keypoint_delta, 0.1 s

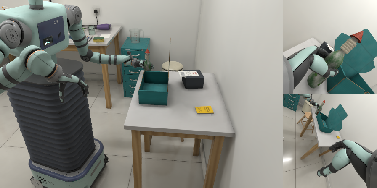R -263 440 727, 0 100 0, 83 0 55, 73, tips 13 -3 104, 18 83 105, 4 82 105. L 31 593 1340, 23 0 -97, -97 0 -23, 35, tips 13 -16 104, 18 -63 105, 3 -63 106. Base. Camera 1420, -1 51 86, 100 1 0

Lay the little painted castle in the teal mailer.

R500500500497500498504500503t500500500i500500500 L500494500514500503485500496t502476494i499515497m500510498
